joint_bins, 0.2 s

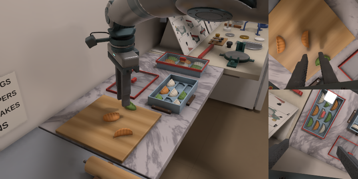R joints 103 57 -91 94 -82 99 -143, 611 -409 225, 0 0 -100, 0 100 0, 128. L joints 102 11 -118 76 -71 67 93, 690 34 68, 1 -2 -100, 57 -82 2, 29. Torso joints 654. Camera 533 654 473, 17 -85 -50, -98 -20 0

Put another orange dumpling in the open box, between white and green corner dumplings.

128 128 128 128 128 128 128 255 124 131 129 116 128 134 102 58 128
